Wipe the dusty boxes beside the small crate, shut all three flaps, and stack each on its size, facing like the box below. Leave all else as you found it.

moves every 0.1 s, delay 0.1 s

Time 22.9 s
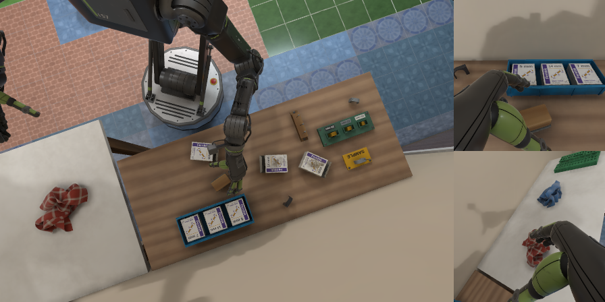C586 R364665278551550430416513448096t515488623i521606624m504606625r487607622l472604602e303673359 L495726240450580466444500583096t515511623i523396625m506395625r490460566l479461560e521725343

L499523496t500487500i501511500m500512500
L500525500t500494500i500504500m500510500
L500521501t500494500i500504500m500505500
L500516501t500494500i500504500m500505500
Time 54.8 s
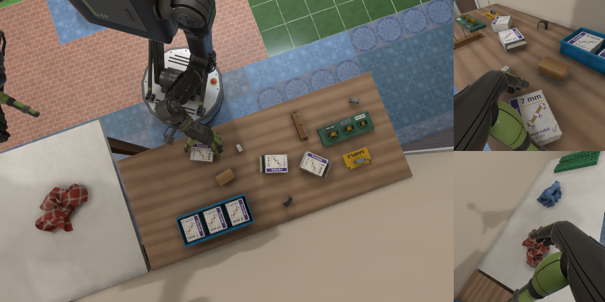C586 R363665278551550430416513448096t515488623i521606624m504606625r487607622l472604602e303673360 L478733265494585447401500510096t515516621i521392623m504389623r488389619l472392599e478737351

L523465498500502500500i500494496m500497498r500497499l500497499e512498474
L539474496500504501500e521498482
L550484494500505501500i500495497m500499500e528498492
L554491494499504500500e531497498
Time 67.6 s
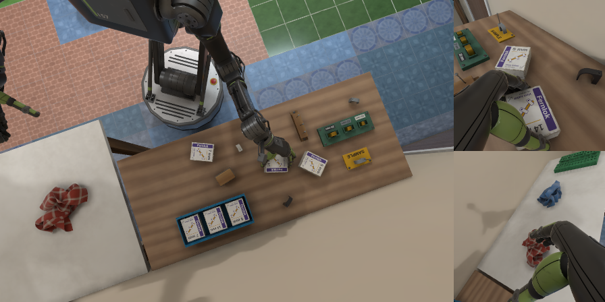C586 R364665278551550430416513448096t515488623i521606624m504606625r487607622l472604602e303673360 L547740253498585447400496498086t516504625i521402626m504404625r488404621l472405607e503733345

Ll500498499
Lt500499500i500501500
Li500502501
Lr499498500
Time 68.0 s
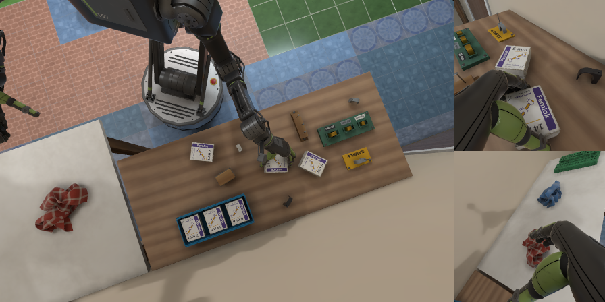C586 R364665278551550430416513448096t515488623i521606624m504606625r487607622l472604602e303673360 L547740253497585447400496498088t516504625i521401626m504401625r489402622l473405607e503733345

hold
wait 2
Lr498498500
hold
hold
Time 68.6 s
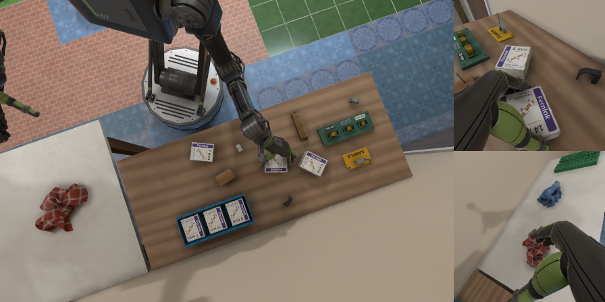C586 R364665278551550430416513448096t515488623i521606624m504606625r487607622l472604602e303673360 L547740253498585447400496498088t516504625i521401626m504401625r488401622l473406607e503733345

hold
hold
Lt500499500
hold
hold
Lt501498500i499501500
hold
Lt501496500r499498499
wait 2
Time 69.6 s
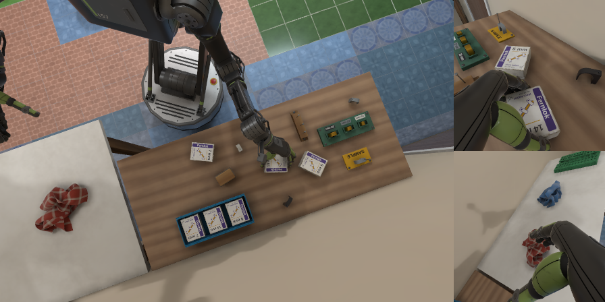C586 R364665278551550430416513448096t515488623i521606624m504606625r487607622l472604602e303673360 L547740253497585447400496498085t516501625i520402626m504401625r488400621l473406607e503733345

Lt500498501i501501500
hold
hold
Lr499500501
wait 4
Lr499500500
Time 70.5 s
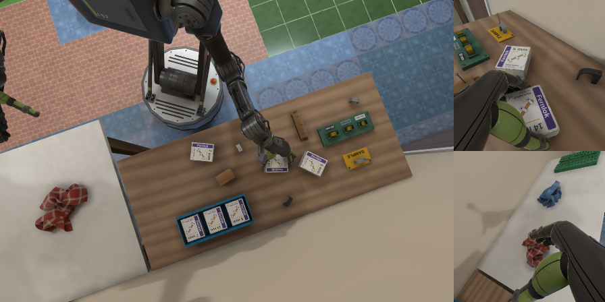C586 R364665278551550430416513448096t515488623i521606624m504606625r487607622l472604602e303673360 L547740253498585447400496498084t516500626i521402626m504401625r488400621l473405607e503733345

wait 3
Li499502501r499501500
Li499503501
Lt499499500i499504501
Li500505501
hold
Lt500498500
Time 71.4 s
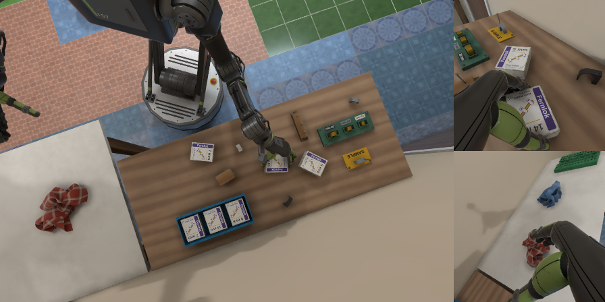C586 R364665278551550430416513448096t515488623i521606624m504606625r487607622l472604602e303673360 L547740253498585447400496498084t516502625i521403627m504401625r488401621l473405607e503733345

hold
Li499503500
Li499504500
hold
Li500505501
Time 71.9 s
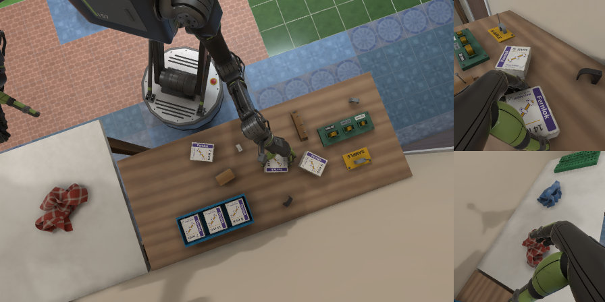C586 R364665278551550430416513448096t515488623i521606624m504606625r487607622l472604602e303673360 L547740253498585447400496498084t516502625i521405627m504401625r488400621l473405607e503733345

Lr499501501
Li500505501
L500498500t501498500m500498500r499500501l500496498
L500489500t500502499i500501500m500493500r499493500l500490495
L501477500i500503501m500494500l500493497
L502465500499501500500t500507499i500492499m500492498r500491498l499489493
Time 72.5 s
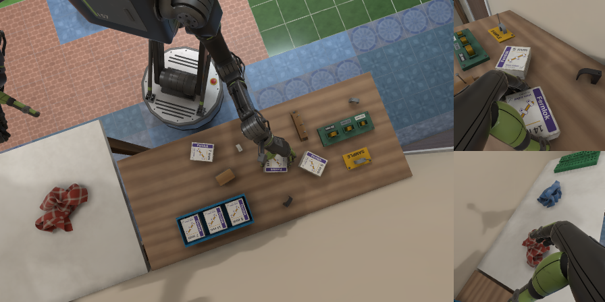C586 R364665278551550430416513448096t515488623i521606624m504606625r487607622l472604602e303673360 L547737253497585447400496498088t516504624i521406627m504397625r487396622l473399604e504732343

L505460501499503500500t500501500i500495499m500499500r501499500l499498499e517491485
L516463502499506500500t500509498i500486496m500494498r501495497l499494496e524489491
L528470502497511499500t500508497i500488495l500497498
L536481502496514499500t499508497r500496498
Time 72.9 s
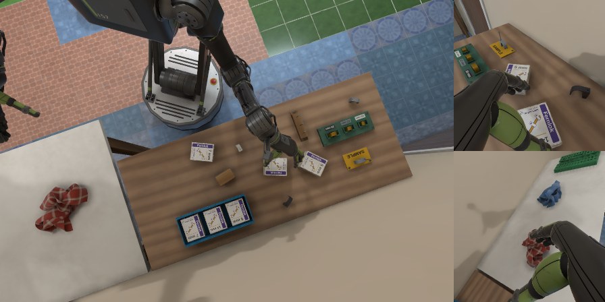C586 R364665278551550430416513448096t515488623i521606624m504606625r487607622l472604602e303673360 L551721253494584446400496505096t516511623i521396625m504391624r488390620l472393600e513728339

L541490502496516499500
L542496502496516500500t500502499
L541501503495516500500
L540507503495516499500
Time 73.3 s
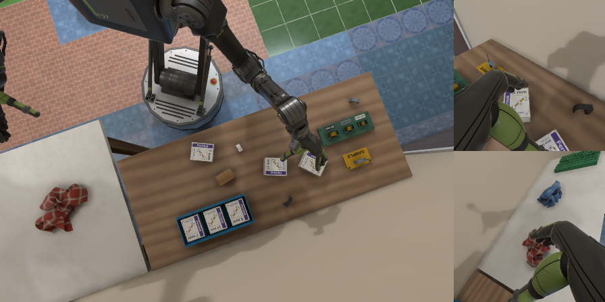C586 R364665278551550430416513448096t515488623i521606624m504606625r487607622l472604602e303673360 L566718253483581445403497526096t515516621i520393624m504388623r488388619l472392600e521724341

L538512503495514499500
L526516502497509500500
L512518501498504500500
L504512501
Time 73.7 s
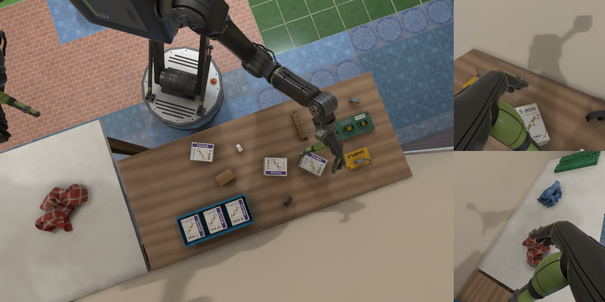C586 R364665278551550430416513448096t515488623i521606624m504606625r487607622l472604602e303673360 L582724254471578444411499546096t515517620i520393624m504388623r488388619l472392600e528720344

hold
hold
hold
hold
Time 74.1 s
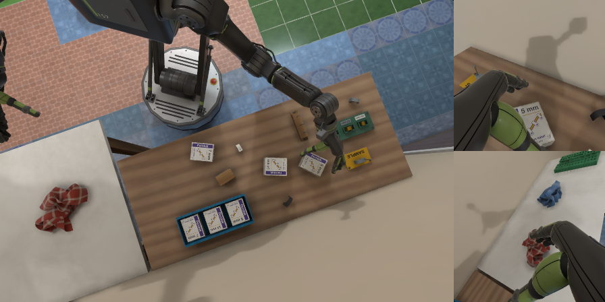C586 R364665278551550430416513448096t515488623i521606624m504606625r487607622l472604602e303673360 L582726254471578444411500546096t515517620i520393624m504388623r488388619l472392600e528720345

L499499501
L498499501
L498499501500501500500
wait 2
Li501492497l499498499
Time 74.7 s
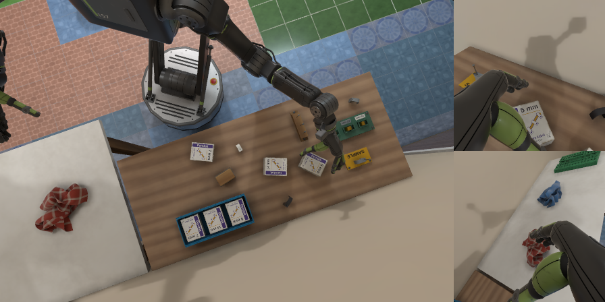C586 R364665278551550430416513448096t515488623i521606624m504606625r487607622l472604602e303673360 L582726254470578444412500547096t515517620i520393624m504388623r488388619l472392600e528720345

Li501494498m500501500r500502500
Lt500498501i502498499m501502500r499523502l500507504
Lt500496502i502504501m502503501r500555489l503537508
Lt500495503i502505502m502504502r502566459l507565489
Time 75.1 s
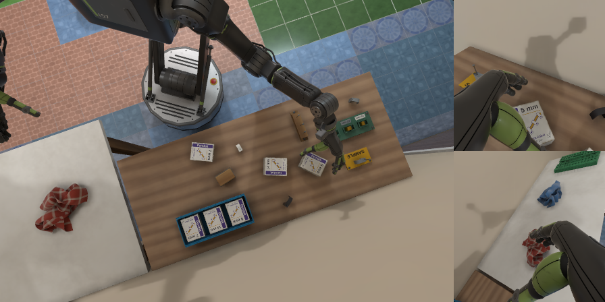C586 R364665278551550430416513448096t515488623i521606624m504606625r487607622l472604602e303673360 L582726254470578444412500547096t515516621i522391623m505390623r487416620l473404605e528720345

Lt500496502r503544451l507558459
Lt500498501l504530457
hold
hold
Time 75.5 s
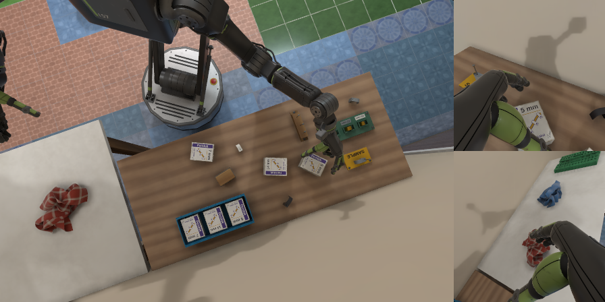C586 R364665278551550430416513448096t515488623i521606624m504606625r487607622l472604602e303673360 L582726254470578444411500547096t515512623i524394624m506393625r490460571l479462564e528720345

L499509500500499500500i500504501m500501500r500500495l500499496
L499519500t500495501i500506502m500504501
L499526500t500497501i500502501m500504500
L500525501t500494502i500506501m500505501r500500498l500500499
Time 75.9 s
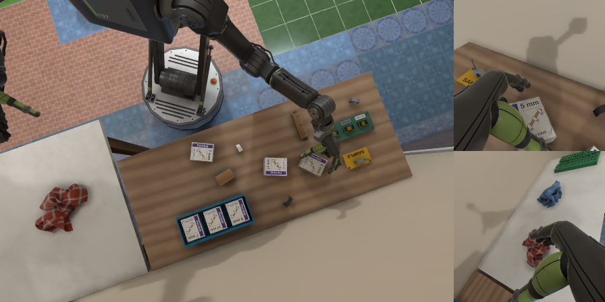C586 R364665278551550430416513448096t515488623i521606624m504606625r487607622l472604602e303673360 L582734253471578444411500546096t515509624i524398625m506396625r490460567l479461560e526722345

L499520501t500495500i500505500m500504500r500500499
L499513501t500495500m500505500
L499506501t500497500i500503500
Lt499496500i500504500m501505500
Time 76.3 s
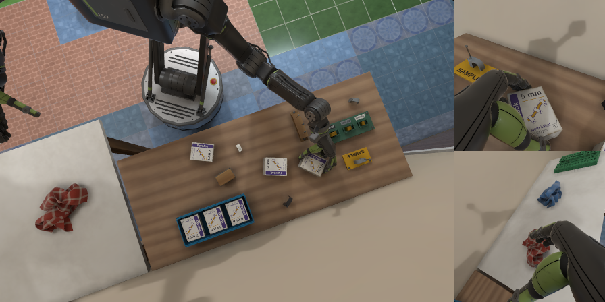C586 R364665278551550430416513448096t515488623i521606624m504606625r487607622l472604602e303673360 L582740254471578444411500546086t515503625i523403626m506402625r490460566l478461560e524723346

Lt500496500i500504500m501505500
Lt500501500i500499500m500505500
Lt500499500i500501500m499500500
Lt500493501i500503500m500502500
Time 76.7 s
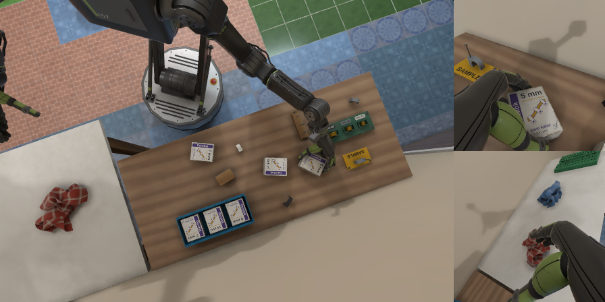C586 R364665278551550430416513448096t515488623i521606624m504606625r487607622l472604602e303673360 L582741254471578444411500546083t515503624i524405625m506405625r490460566l478461560e524724346

Lt500487501i500506500m500504500r500500497l501500497
Lt500485501i500507501m500506500
Lr500500497
Li499508501m500508500r500500497l501500498
Ll501500498
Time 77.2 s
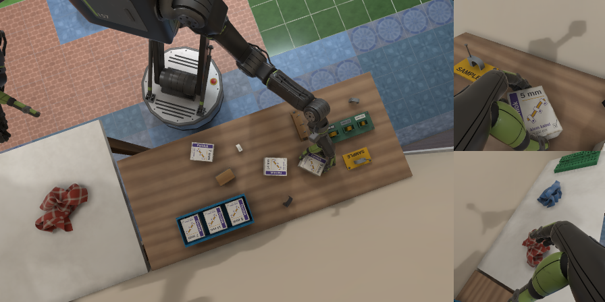C586 R364665278551550430416513448096t515488623i521606624m504606625r487607622l472604602e303673360 L582741254471578444411500546080t515500625i524406626m506406625r490460562l479461556e524724346

Lt501487501m500507500r500500497l500500498
L500498501r500500497l500500498
L500498500
Lr500499498l500499498
hold
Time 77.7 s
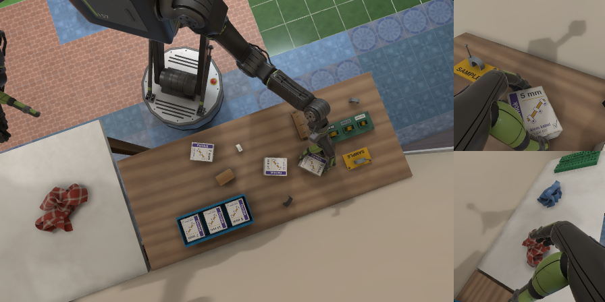C586 R364665278551550430416513448096t515488623i521606624m504606625r487607622l472604602e303673360 L582741253471578444411500546080t515500625i523406625m506406625r490461559l479460553e524723346

L500498501
Lr500499499l500499499
L499491501
L499479501
L498467500r499499499l500499499
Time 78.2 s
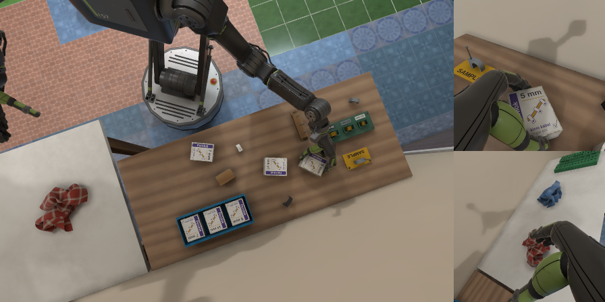C586 R364665278551550430416513448096t515488623i521606624m504606625r487607622l472604602e303673360 L582737253471578444411500546080t515500625i523406625m506406625r491459557l478459552e525723345

L494459497500501499500
L485459491500505499500
L473467483500509500500r500498499
L463477477500512501500
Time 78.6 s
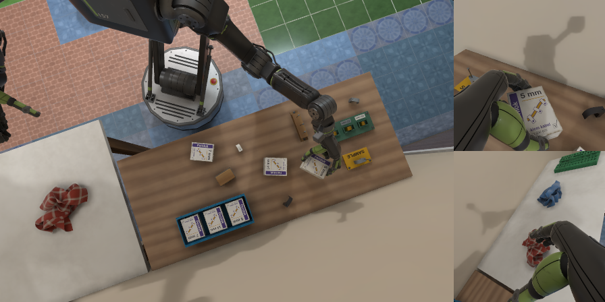C586 R364665278551550430416513448096t515488623i521606624m504606625r487607622l472604602e303673360 L576721249468578446414500552080t515500625i523406625m506406625r490458556l478458551e529719342

L458484474500513500500
L456489473500514500500
L455490472499514500500
L456491473499514500500
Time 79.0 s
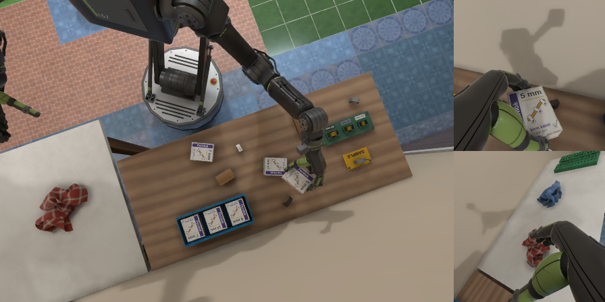C586 R364665278551550430416513448096t515488623i521606624m504606625r487607622l472604602e303673360 L557716238458578454427500568080t515500625i523406625m506406625r490457555l478458551e528717336

L455493473500514500500
L455495473500514500500
L455496472499514500500
L455497472499514501500
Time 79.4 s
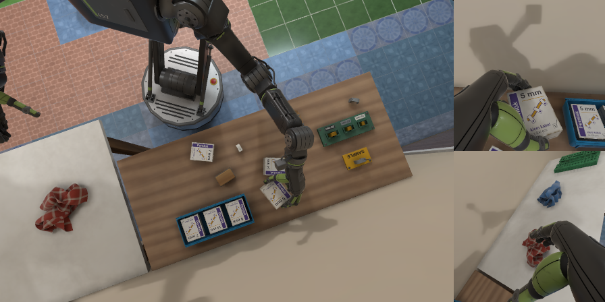C586 R364665278551550430416513448096t515488623i521606624m504606625r487607622l472604602e303673360 L536715226449578464443500582080t515500625i523406625m506406625r490457555l478458551e526715327

L455498473500514501500
L456500473500513500500
L457502474499513500500
L464506479499511500500
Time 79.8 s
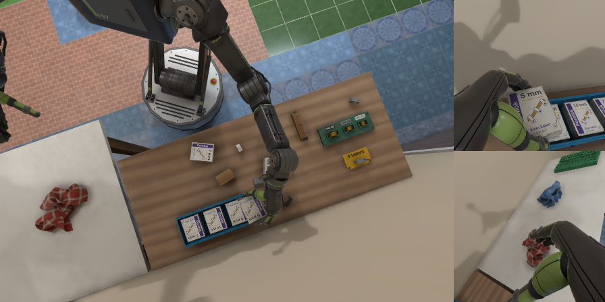C586 R364665278551550430416513448096t515488623i521606624m504606625r487607622l472604602e303673360 L517715214442578475461500592080t515500625i523406625m506406625r490457555l478458551e522712316

L475510486499508500500
L487510493
L495504498500501500500
hold
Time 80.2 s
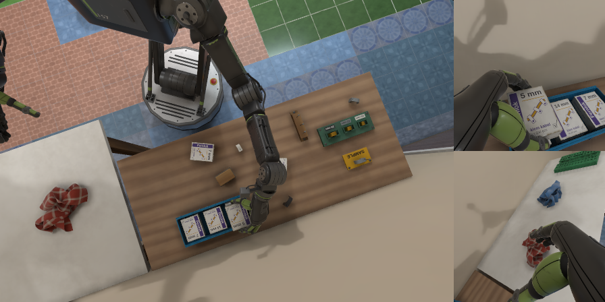C586 R364665278551550430416513448096t515488623i521606624m504606625r487607622l472604602e303673360 L510719210441578480468500595080t515500625i523406625m506406625r490457555l478458551e519711312

hold
hold
hold
L501508501
L501517502
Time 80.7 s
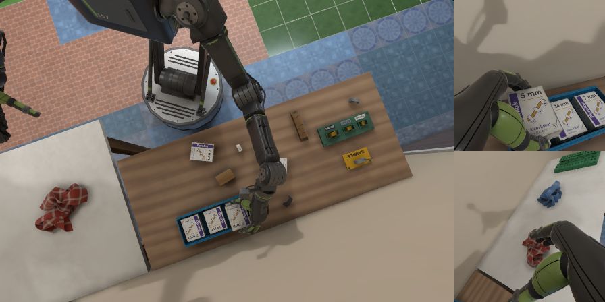C586 R364665278551550430416513448096t515488623i521606624m504606625r487607622l472604602e303673360 L510719210441578480468500595080t515500625i523406625m506406625r490457555l478458551e519711312

L500522502
L500521501499500500500
L500516501
L499509501t500490501i500506501m500505500
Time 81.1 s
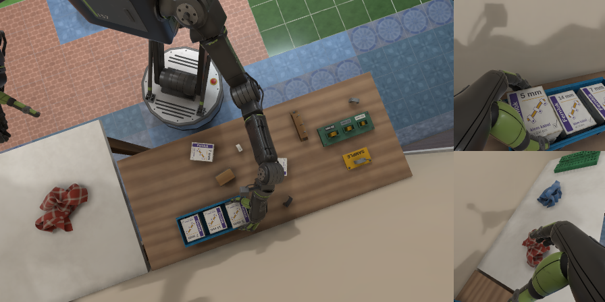C586 R364665278551550430416513448096t515488623i521606624m504606625r487607622l472604602e303673360 L510730210441578479468501595080t515500625i523406625m506406625r490457555l478458551e517714315

L499505501500500500500t500497500i500502500m500502500
Lt500501500i500499500m500499500
Lt500503500i500497500m500496500
Lt500504500i500497500m500494500
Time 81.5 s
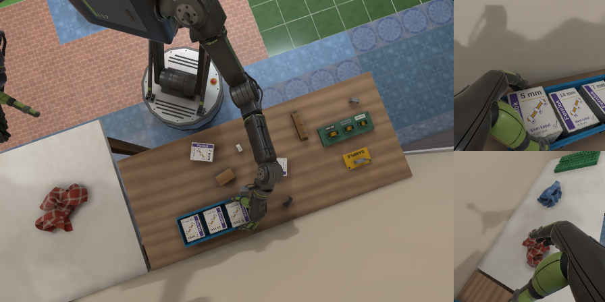C586 R364665278551550430416513448096t515488623i521606624m504606625r487607622l472604602e303673360 L510731210441578479468501595083t515502624i524405625m507405625r490457555l478458551e517715315

Lt501510499i500490499m500487500r500502504l501502503
Li500492499m499487500l501503504
Lt500505499i500494499r500502507l500501504
Lm500500499r500500504l500501502
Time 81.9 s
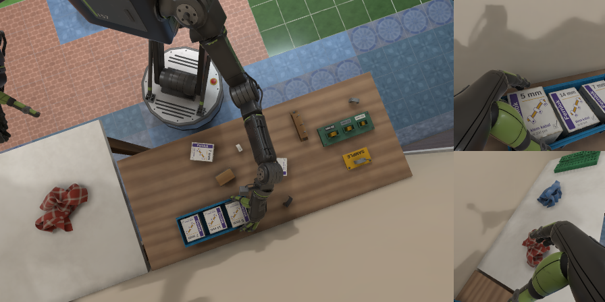C586 R364665278551550430416513448096t515488623i521606624m504606625r487607622l472604602e303673360 L510731210441578479468501595096t515512623i524395624m506390625r490459560l478460555e517715315

Lm500503500r500500502l500500502
L500495502i500501500m500503500r500500502
L500484501l500500502
L499472502t500499500m500502500r500500502
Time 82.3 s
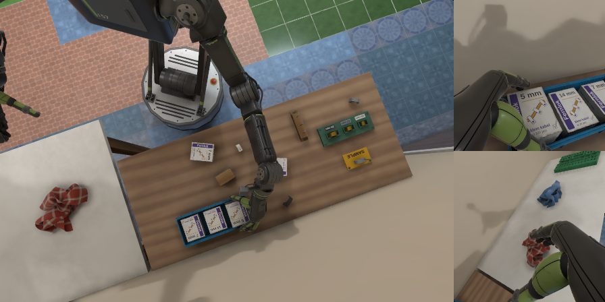C586 R364665278551550430416513448096t515488623i521606624m504606625r487607622l472604602e303673360 L510730210441578479468501595096t515512623i524396625m506393625r490459563l478460556e517715315

L498461504500498500500r500500502l501500502
L495460510500495500500
L488469520501490499500
L483481529501485499500l500500501
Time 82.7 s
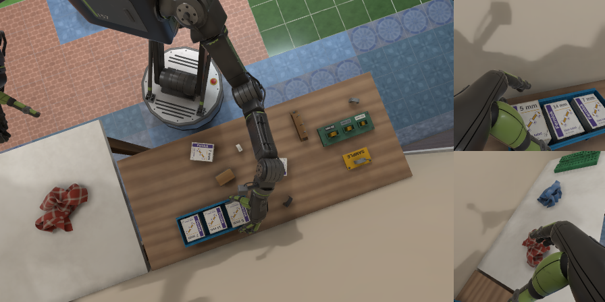C586 R364665278551550430416513448096t515488623i521606624m504606625r487607622l472604602e303673360 L508714214443578475460501592096t515511623i523399626m506395625r490459566l479460559e519714316

L481491532501483500500
L480497533501482500500
L480500533501482499500
L480501533501482499500
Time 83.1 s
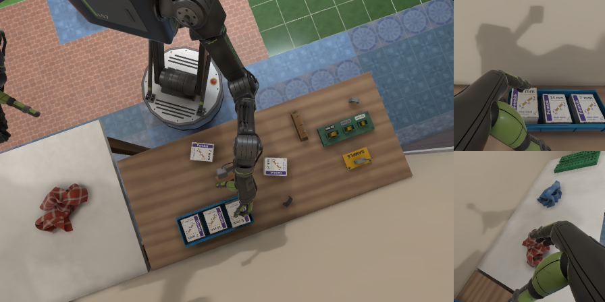C586 R364665278551550430416513448096t515488623i521606624m504606625r487607622l472604602e303673360 L500712227453579461437501578096t515511623i523399626m506395625r490459566l478460559e513723325

L480502532501483500500
L480503533501483500500
L480504533501482499500
L480506532501482499500
